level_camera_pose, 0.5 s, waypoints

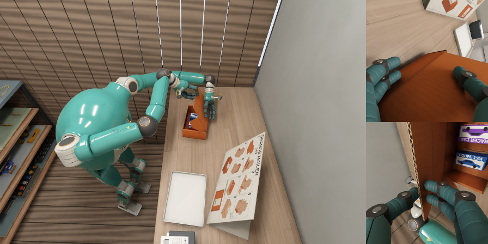R 62 780 887, 72 68 12, -69 71 14, 7, tips 0 -18 146, 12 5 147, -12 6 146. L 153 932 860, -4 59 -80, -49 -71 -50, 79, tips 0 49 146, 12 -47 147, -12 -48 147. Base. Camera 1030, -1 75 66, 100 1 0
R515695472572568512431571514007t500500500i500500500m500500500 L538733465496559420451429450079t500500500i500500500m500500500 B500500500

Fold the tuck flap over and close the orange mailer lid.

R515696472578561511438577512000t500521491i500485492m500487493 L538733465496559420451429450080t500500499m500499499
